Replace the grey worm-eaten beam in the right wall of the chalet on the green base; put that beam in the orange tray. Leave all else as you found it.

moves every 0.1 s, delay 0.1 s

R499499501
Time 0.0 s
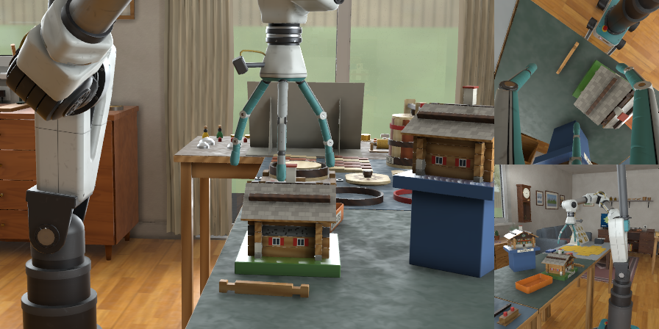C509 R515555581500600500506500600175t500404700i583548700m417548700e474464504

B500504500
B501515500
B502531500
B503545500
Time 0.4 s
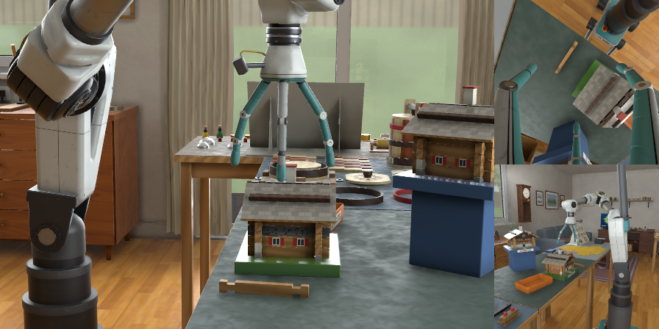C509 R516556583500600501506499600175t500404700i583548700m417548700e475464506

B503554500
B503559500
B503558500
B503552500
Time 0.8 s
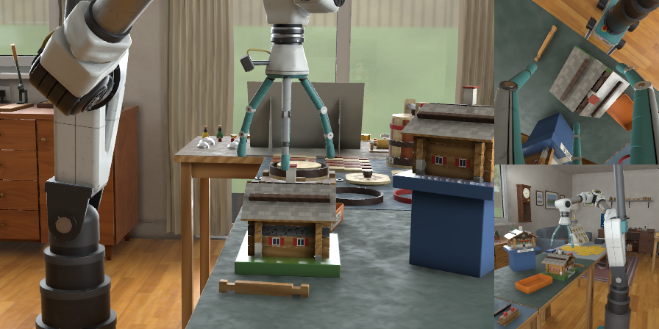C509 R518555609500600500506500600175t500404700i583548700m417548700e479463530

B502543501
B502531501
B501516500
hold
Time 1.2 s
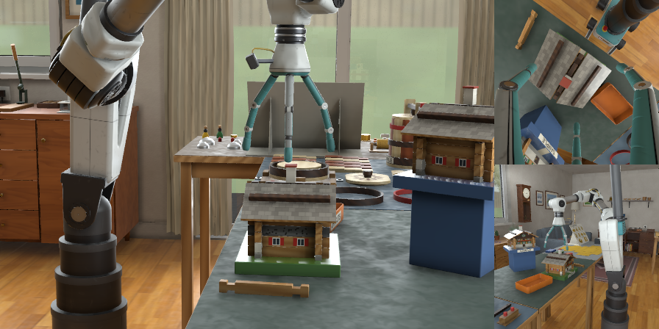C509 R521555627500600500505500600175t500404700i583548700m417548700e479464547

hold
hold
hold
hold
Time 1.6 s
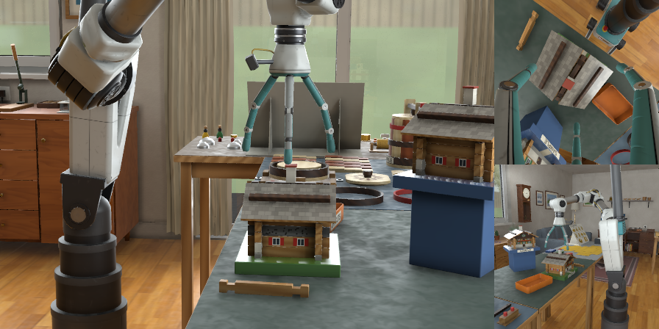C509 R520556624500600501506499600175t500404700i583548700m417548700e479465547

hold
Rt500506500i494497500m506497500 B500499500
Rt500522505i479488506m521488506
Rt500529506i477486506m523486506
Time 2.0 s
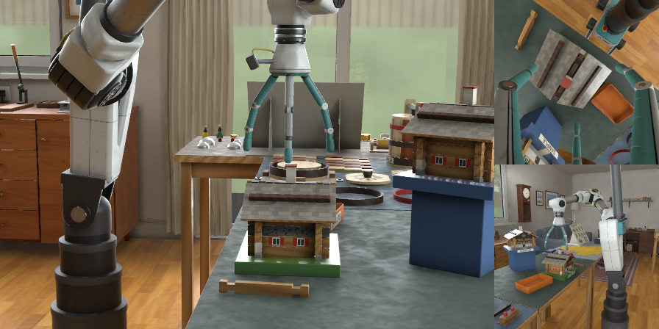C509 R520555626500600500506500600170t500408700i579546700m421546700e479464549

Rt500529505i478487504m522487504
Rt500529502i487492501m513492501
Rt500529500i490495499m510495499
Rt500529498i491495498m509495498
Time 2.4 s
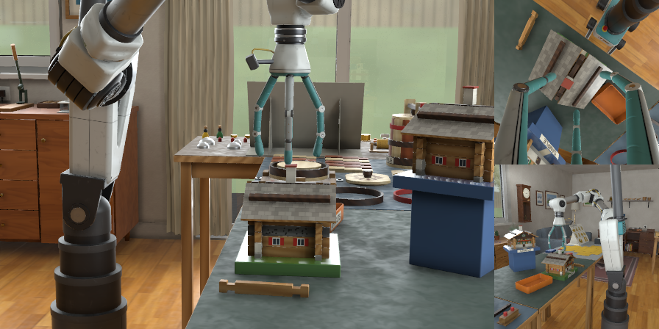C509 R520555625500600500506500600103t500449706i553530705m447530705e479464548

Rt500524496i492496498m508496498
Rt500518496i492495498m508495498
Rt500512495i492495497m508495497
Ri492495497m508495497
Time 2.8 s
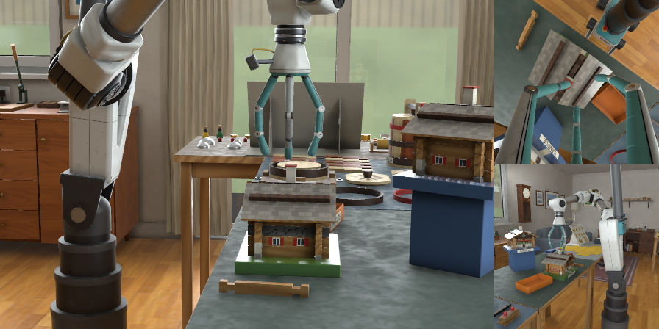C509 R520555625500600500506500600065t500480702i542524703m458524703e479464548

Ri494497497m506497497
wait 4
R498498502
hold
hold
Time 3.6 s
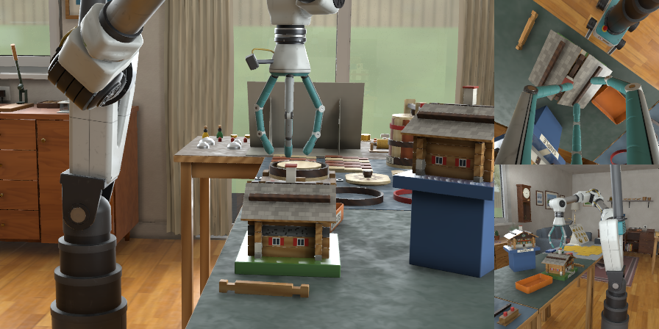C509 R520555625500600500506500600051t500484699i534520699m466520699e479464548

hold
hold
R500499507499490500500
R501499511497480500500
R502499515496470501500
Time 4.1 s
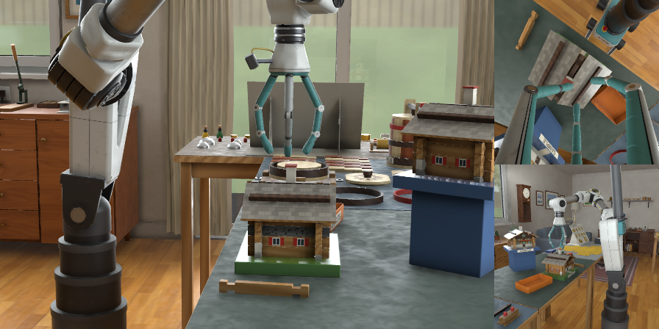C509 R520555625500600500504500600051t500484699i534520699m466520699e480464549

R502500516495465502500
R501500515495463502500
R501500514495462503500
R501500513495462503500e516502516
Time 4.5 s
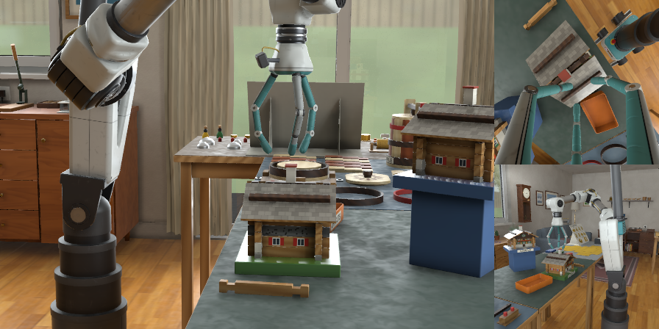C509 R521555629499600495468504595051t500484699i534520699m466520699e486464554

R501501512495462504500
R501501511495461504500
R501501511495461505500
R501501511495462505500
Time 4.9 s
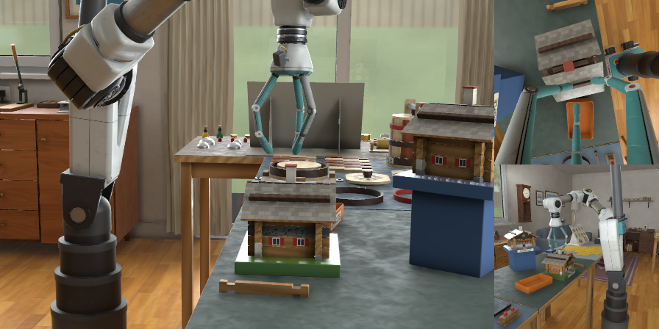C509 R521556633498599488427507568051t500484699i534520699m466520699e492465561

R501502510495462506500
R500502510495462507500
R500502510496462507500e514508514
R500503510496462508500e513506515
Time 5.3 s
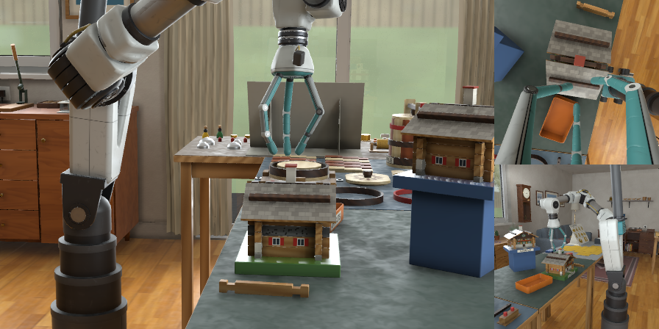C509 R522557635498598483407505537051t500484699i534520699m466520699e496467565

R500504509496462508500
R500505508495463509500
R501505508495463509500
R500506507495463510500
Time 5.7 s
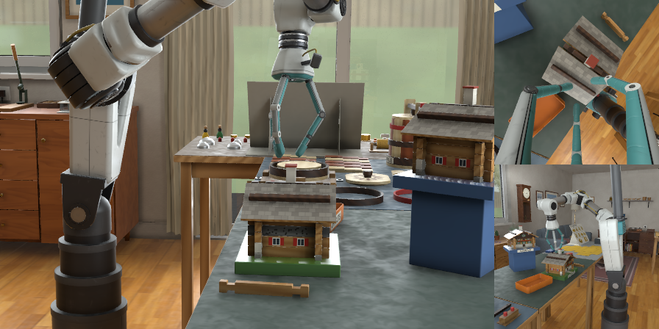C509 R522558637498597477400496495051t500484699i534520699m466520699e501469570

R500507506496463511500
R499507504496463512500
R499508503496463512500
R499508503496463512500e510511509
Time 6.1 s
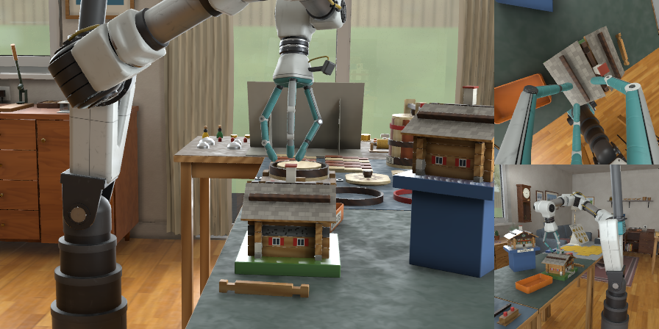C509 R523560639497595470414482452051t500484699i534520699m466520699e506474576

R499509503496463513500e510511510
R500509503496464513500e510512510
R500511502496464514500e510512511
R500512502496464515500
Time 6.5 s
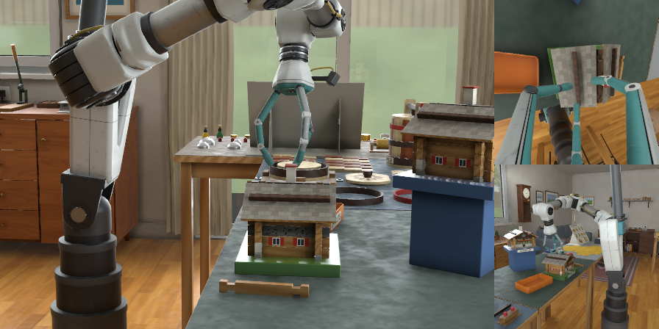C509 R523563639496594465440470426051t500484699i534520699m466520699e509476579

R499512501496465515500
R498513500497470513500
R499511499497477510500
R499508499498486506500
